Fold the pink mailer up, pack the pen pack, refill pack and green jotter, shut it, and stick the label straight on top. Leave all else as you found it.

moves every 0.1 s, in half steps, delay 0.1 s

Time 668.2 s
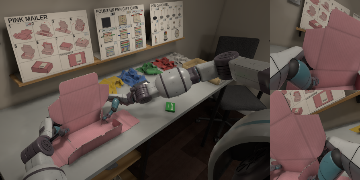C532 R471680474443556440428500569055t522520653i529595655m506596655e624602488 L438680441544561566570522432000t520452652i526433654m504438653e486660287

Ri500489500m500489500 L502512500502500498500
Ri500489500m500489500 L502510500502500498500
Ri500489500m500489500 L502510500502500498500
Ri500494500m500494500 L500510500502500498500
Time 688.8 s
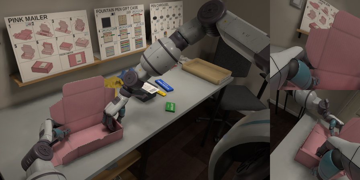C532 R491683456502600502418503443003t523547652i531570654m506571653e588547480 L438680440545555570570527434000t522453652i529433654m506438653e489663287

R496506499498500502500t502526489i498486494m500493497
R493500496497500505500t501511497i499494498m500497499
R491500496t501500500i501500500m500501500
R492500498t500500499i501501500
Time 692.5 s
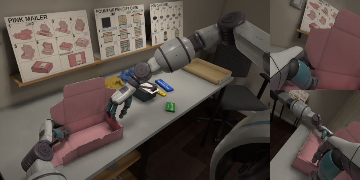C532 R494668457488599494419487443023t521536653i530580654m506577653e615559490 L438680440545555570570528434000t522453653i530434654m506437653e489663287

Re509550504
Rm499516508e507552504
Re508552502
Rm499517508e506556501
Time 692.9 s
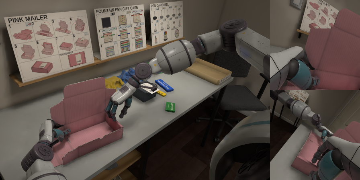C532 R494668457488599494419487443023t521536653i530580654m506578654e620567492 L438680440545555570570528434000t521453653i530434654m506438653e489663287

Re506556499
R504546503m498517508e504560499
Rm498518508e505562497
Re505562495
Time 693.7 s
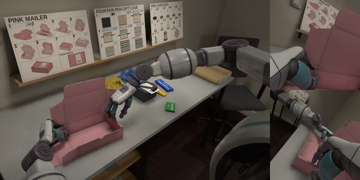C532 R495667457488599494419486443023t521536653i530580654m506579654e628588491 L438680440545555570570528434000t521453653i530434654m506437653e489663286

Re501566486 Li499516493m502518489
Rm498520508e499568484
R500546500502498492500e497568483
Re496568481 Li500517493m503517489
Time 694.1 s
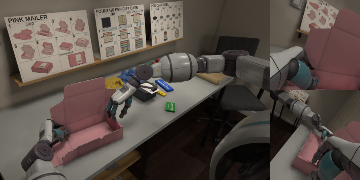C532 R495667458487599494419486443024t521536653i530580654m506579654e631599489 L439680440545555570570528434000t521453653i529434654m505438653e489663286

Rm498520508e494568478
Rm498521507e493568476
Rm498521508e491568474
Re490568471
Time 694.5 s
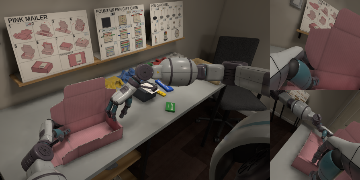C532 R495667458487599494419486443024t521536653i530580654m506579654e633612485 L439680440545555570570528434000t521453653i528434654m505438653e489663286

R498544500e488568469
Rm499521508e487568467
Re485568464
R496544499e481568461
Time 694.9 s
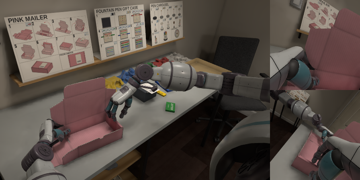C532 R495668458487599494419486443024t521536653i530580654m506579654e633627478 L439680440545555570570527434000t521453653i528434654m505438653e489663286

Rm499521508e480568457
Re479566455
Rm498522508e477566454
R496540497t500498500i500502500m498524507e475562454
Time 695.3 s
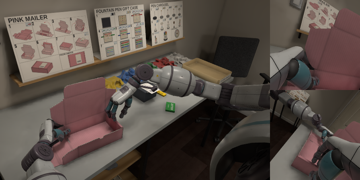C532 R495668458487599494419486443024t521536653i530580654m506579654e631637472 L439680440545555570570528434000t521453653i528434654m505438653e489663286

R495516497t500497500i500503500m498526507e475534472
R493488496m498527507e478502496
R488462489499510494500m500502499
R491448484501526496500m501484496
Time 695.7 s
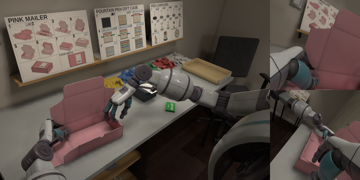C532 R494666457490599494418488444040t521533653i530583654m504604661e627643468 L438680440545555570570527434000t521453653i528434654m505439653e488663286

R494466472501542496500m502481495
R493482466501552496500m501488496
R492492470500546498500e495542464
R490494478500532500500e467582424
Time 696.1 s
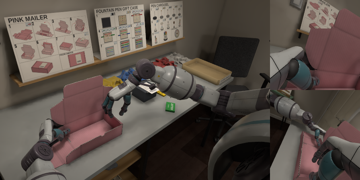C532 R493659451492600497404491472031t521532653i530583654m506584655e627647464 L438680440545555570570527434000t521453653i528434654m505439653e489663286

R492500482500524498500e446606385
R493502484500524498500e439600373 Lt495476490i501517492
R495500485502526498500e438582377
R496500481503528496500e430572367
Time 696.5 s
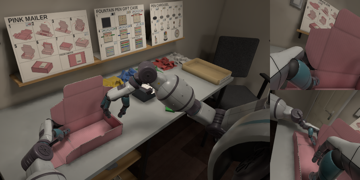C532 R492658448491600497401491490031t521532653i530583655m506584654e618663446 L438680440545555570570527434000t521453653i529434654m505439653e489663286

R492498478503532496500e420560355 Lt494476490i497515493
R491498476503536496500e421546351
R494498478501532496500e435528378
R498500489501518496500e464512435 Li500516492
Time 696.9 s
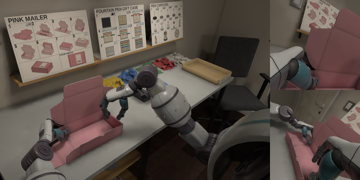C532 R491657444492600498402493517031t521532653i530583655m506584654e600678410 L438680440545555570570527434000t521453653i529434654m505439653e489663286

Re490502481
hold
hold
Li499516493
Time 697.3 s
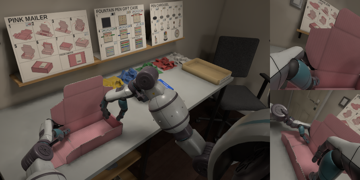C532 R491657443493600499403494522031t521532653i530583655m506584654e598678408 L438680440545555570570527434000t521453653i531434654m505439653e489663286

hold
hold
Li497515494
R500504502
hold
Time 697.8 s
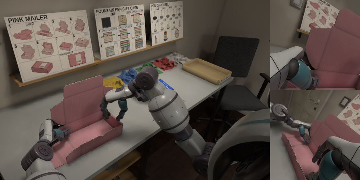C532 R491657443494600499403494522031t521532653i530583654m506584654e598678408 L438680440545555570570527434000t521453653i530434654m505439653e489663286

Li499516493
hold
hold
R527480508502494509500e527504518
R554458515503486515500e560504545
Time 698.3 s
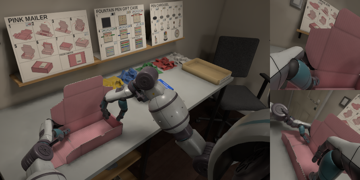C532 R491657443493600499402493521031t521532653i530583655m506584654e598678408 L438680440545555570570527434000t521453653i529434654m505439653e489663286

R567450522502482519500e575500561
R567450524502482519500e582494566
R565450520500484518500e575496552
R563448519500484518500
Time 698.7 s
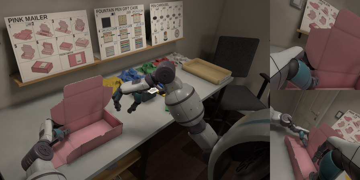C532 R505645447479598501403479509031t521532653i530583655m506584654e613678419 L438680440545555570570527434000t521453653i529434654m505439653e489663286

R563450519500482518500e539504508
R559452520501484516500e525504499
R536472514500490510500e513502499
R513492507e504500501
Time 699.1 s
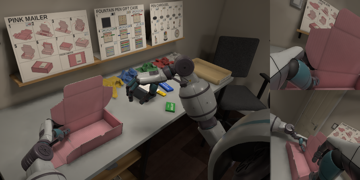C532 R518634451466594499406466497031t521532653i530583655m506584654e623679422 L438680440545555570570527434000t521453653i529434654m505439653e489663286

hold
hold
hold
R498500500502498500500
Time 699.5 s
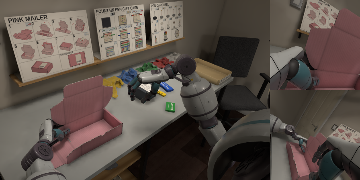C532 R518634451466594499406466497031t521532653i530583655m506584654e623679422 L438680440545555570570527434000t521453653i529434654m505439653e489663286

R495496497502496502500
R489492492503494505500e502496509
R484488489505490507500e505494515
R481482484506484509500e506492520
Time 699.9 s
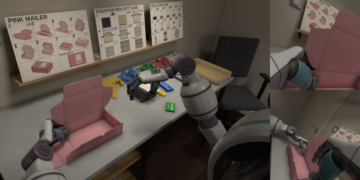C532 R516632450463593500408463491031t521532653i530583655m506584654e624678424 L438680440545555570570527434000t521453653i529434654m505439653e489663286

R476478479508482512500e505488524
R473474474509480514500e506486528
R472472468511476517500e510486531
R473468464510472519500e512482533
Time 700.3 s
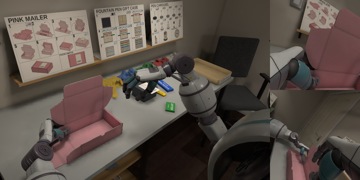C532 R510626444454589500414455474031t521532653i530583655m506584654e625675430 L438680440545555570570527434000t521453653i529434654m505439653e489663286

R472464457508470522500e513480537
R471462451507470524500e516476542
R474462448507468524500e518474542
R476458446507468526500e517470546
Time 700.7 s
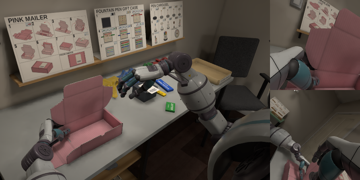C532 R505618434442581496428447455031t521532653i530583655m506584654e627671437 L438680440545555570570527434000t521453653i529434654m505439653e489663286

R481460445503468527500e521468547
R485460446500468529500e524466550
R488460449496470528500e526462550
R491460453492474527500e528458551
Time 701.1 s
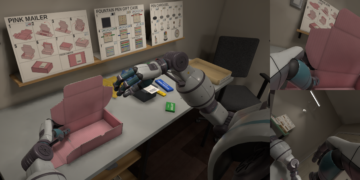C532 R500607420428567482455435438031t521532653i530583655m506584654e632661451 L438680440545555570570527434000t521453653i529434654m505439653e489663286

R492462461490478527500e530454551
R494464470488484526500e533452550 Lt493476490i500517492
R493466482485490523500e535450548
R490470498481496521500e535446546
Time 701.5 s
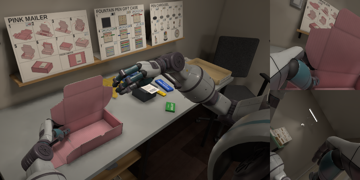C532 R499599413421553470474426438031t521532653i530583655m506584654e637653460 L438680440545555570570527434000t521453653i529434654m505439653e489663286

R487474514478502518500e538444543
R486478530477510514500e539446539
R483480543475518511500e540448535
R482482556472526506500e539452529
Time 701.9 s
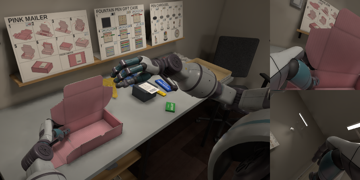C532 R496593417414539466480415452031t521532653i530583655m506584654e645640470 L438680440545555570570527434000t521453653i529434654m505439653e489663286

R482486566471532502500e538458522
R486488569469534500500e534466515
R490494569468536497500e531474510
R492498566469538493500e525482507
